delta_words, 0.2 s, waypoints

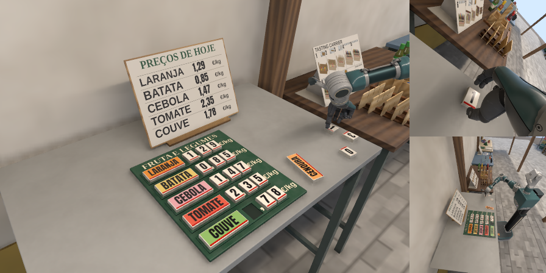R 520 615 992, -1 100 1, 74 0 67, 54, tips 15 13 124, 24 81 125, 7 81 125, -10 40 66, -21 40 59. Base. Camera 1536, 2 58 82, 100 -3 0

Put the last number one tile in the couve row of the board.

R right 2 down 5 near 2 tipaway 0 open 1t500500500i500499500m500500500r500500499l499500500
